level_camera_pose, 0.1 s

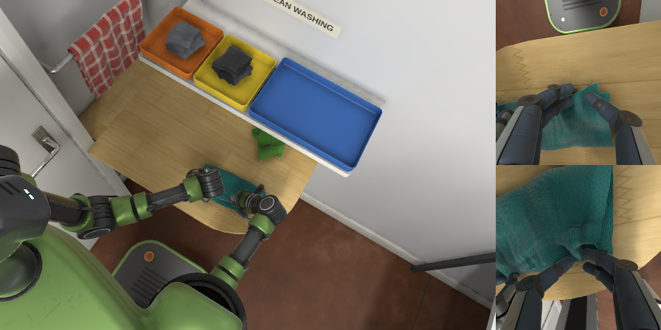R 112 1257 318, -12 99 7, 79 13 -60, 13, tips 0 -16 145, 12 14 146, -12 13 146. L -30 1260 371, 9 99 -5, -74 10 67, 16, tips 0 17 145, 12 -15 146, -12 -16 146. Base. Camera 1284, 11 93 36, 99 -11 0
R528814329488599507579513440013t500500500i500500500m500500500 L493815343509599495426510567016t500500500i500500500m500500500 B500500500

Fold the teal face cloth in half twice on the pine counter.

R529815329488599507579513440026t500493500i500508500m500508500 L492815343509599495426510567024t500505500i500495500m500495500
